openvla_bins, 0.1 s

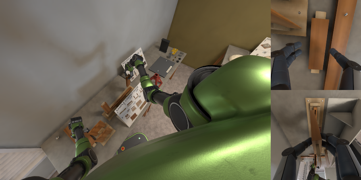R -77 -134 964, -15 71 68, 86 44 -27, 12, tips 0 -14 144, 12 15 146, -12 15 146. L -472 440 878, 18 62 76, -60 68 -41, 74, tips 0 46 146, 12 -45 147, -12 -45 147. Base. Camera 1047, 0 -52 -86

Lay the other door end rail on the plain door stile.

128 130 132 127 129 130 1 128 128 128 128 128 128 128 128 128 128 128 128 128 128 128 151 128 128 128 128 128 128 128 128 128 128 128 128
